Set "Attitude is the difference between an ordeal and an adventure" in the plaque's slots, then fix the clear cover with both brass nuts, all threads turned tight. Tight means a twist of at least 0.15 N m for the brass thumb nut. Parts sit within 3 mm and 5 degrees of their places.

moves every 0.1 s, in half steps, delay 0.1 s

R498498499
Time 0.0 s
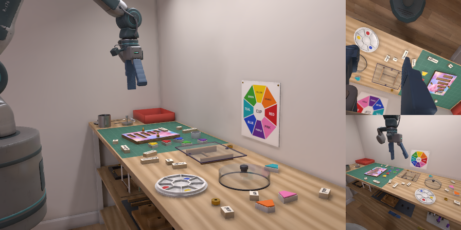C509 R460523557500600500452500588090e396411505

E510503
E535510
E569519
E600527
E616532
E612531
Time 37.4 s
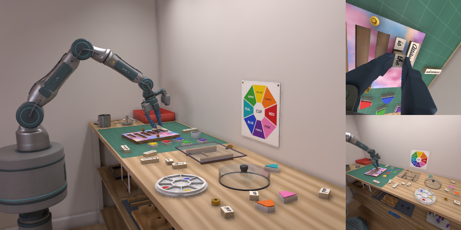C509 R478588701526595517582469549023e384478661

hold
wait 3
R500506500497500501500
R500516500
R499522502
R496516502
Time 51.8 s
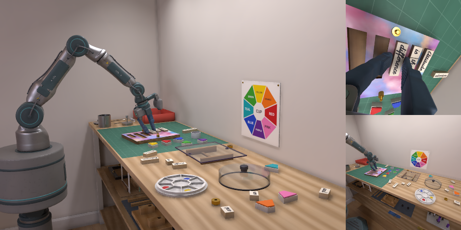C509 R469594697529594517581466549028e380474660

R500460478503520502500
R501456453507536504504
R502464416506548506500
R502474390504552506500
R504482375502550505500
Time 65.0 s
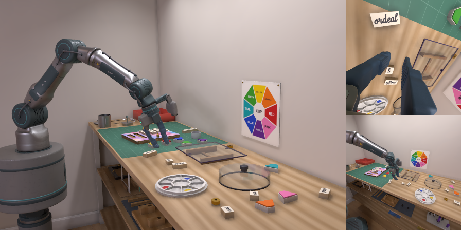C509 R490584584536593508587463534032e388483610

R515514433504504500500
R509514460504502501500
R504512478504502501500
R500506494
R499500497501502498500
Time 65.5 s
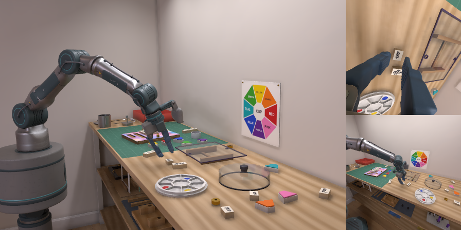C509 R495589566535593512588463529032e394494600

R497498501
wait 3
R497496501
hold
hold
R503502503
R509510505
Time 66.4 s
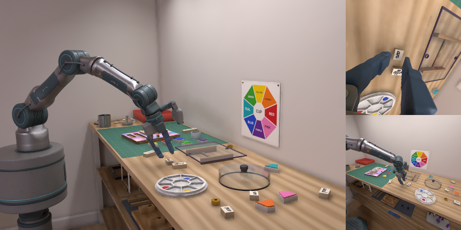C509 R495590566536593512588462528032e394494600

R511526506
R507534505
R501528503
R497518501
hold
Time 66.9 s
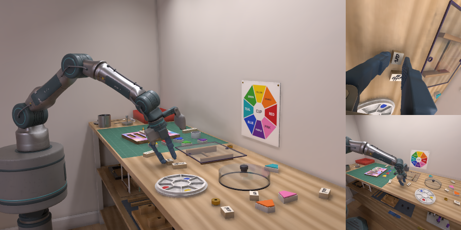C509 R498596567535593512588463528032e397498599

hold
R497496501
R497496501500502500484
hold
R497496501500500500500
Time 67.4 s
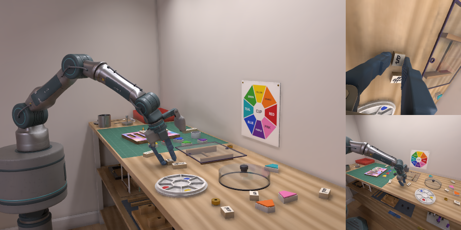C509 R498597567536593512589462527024e397498599

hold
hold
hold
R497484501
R496468505
R491450525494498498500
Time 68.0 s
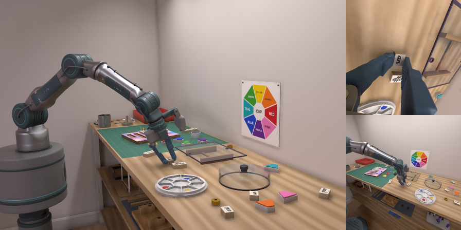C509 R498596567536593512589462527024e397498599

R485442550490496499500
R475446582490494499500
R470460606492494497500
R465474620494494498500
R464480624497494501500
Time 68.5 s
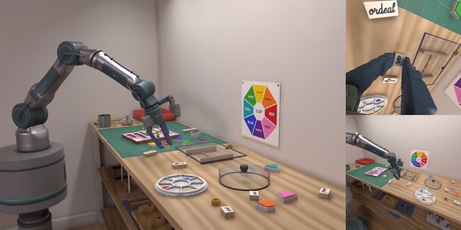C509 R493585585537592507587463533024e390484610

R463486625499494502500
R463488625499494502500
R464490626501494503500
R464492624501494503500
R464494624504494502500
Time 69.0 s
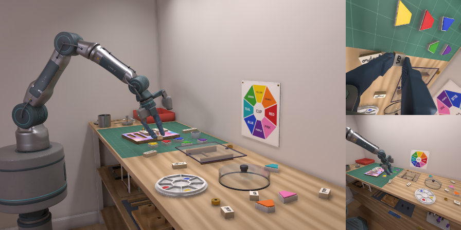C509 R484582617536593507585464538024e381473626

R462496626504492502500
R463498626503492504500
R464500625503492504500
R464502625504492504500
R464504626505492503500
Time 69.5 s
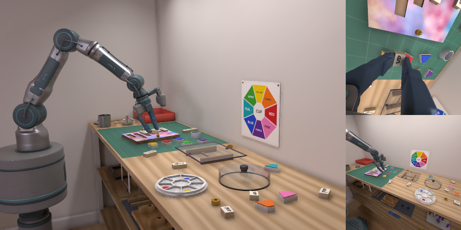C509 R476582646534594510584465542024e375468638

R465508620505492503500
R467510610504492505500
R474514591504494505500
R479516571505494503500
R485516545503494502500
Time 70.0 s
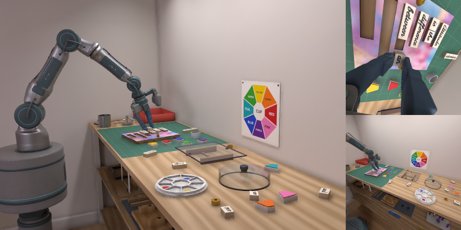C509 R467586676529594515582467547024e373468649

R490514524503496502500
hold
hold
hold
hold
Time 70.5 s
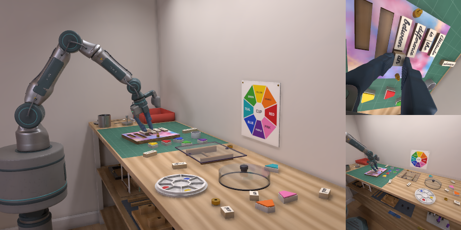C509 R466588681528594518581467548024e375469651

hold
hold
R497498501
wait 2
R499508502
R499516502498498499500
R499520502
R498516503
R498510503501500498500
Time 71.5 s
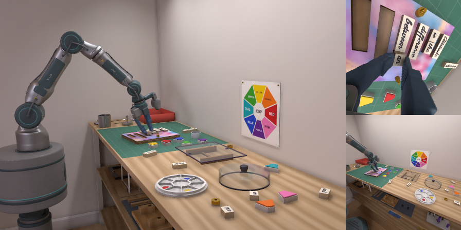C509 R466592681528594517581467549024e376470652

R501506503
hold
R499502502501500498500
R497502501503500495500
R497502498503500495500
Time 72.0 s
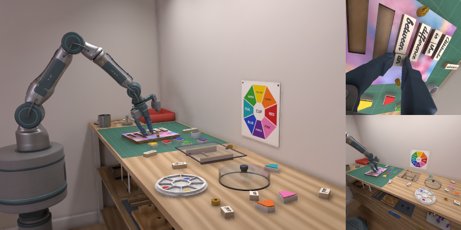C509 R466594682529594518581466548024e377471652

R497500498502500497500
hold
hold
hold
R497498501500500500510
R497498501500500500504
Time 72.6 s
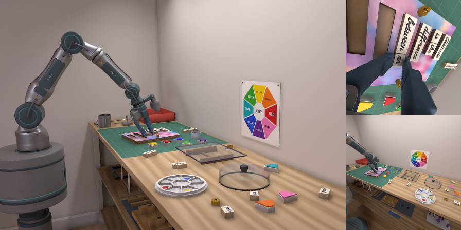C509 R466594681531593519580463548024e377470652

hold
hold
hold
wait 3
R499486502
R498474499498498499500
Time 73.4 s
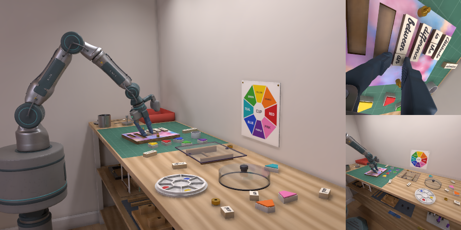C509 R466594681531593519580464548028e377470652

R499462487493482496500
R501458469484464495504
R504460436479448495500
R505470410477440496500
R506478388480436500500
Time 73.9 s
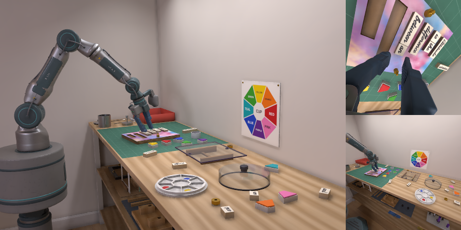C509 R466587678531594518569465563032e373468649

R506484384480438503500
R505490380483440506500
R505494381485440507500
R506498380489440510500
R505500380490438512500
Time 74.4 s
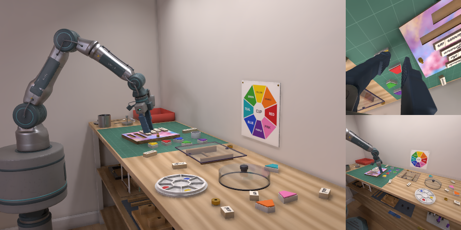C509 R468583646518597516520480596032e376469637

R503502381496438515500
R503504382500438514500
R501508387504436517500
R501512398507438516500
R501516415511444517500
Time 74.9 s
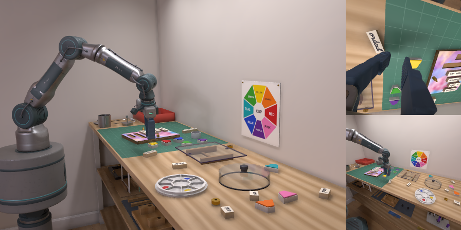C509 R470584616497598520468480593032e388480622

R498516437513450515500
R496514457513460513500
R496512475511470508500
R496510489509480505500
R497506497507486504500
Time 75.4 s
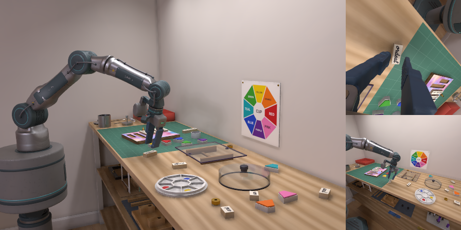C509 R470588600476594525437465570032e400495612

R496502501
hold
hold
R499496501
hold
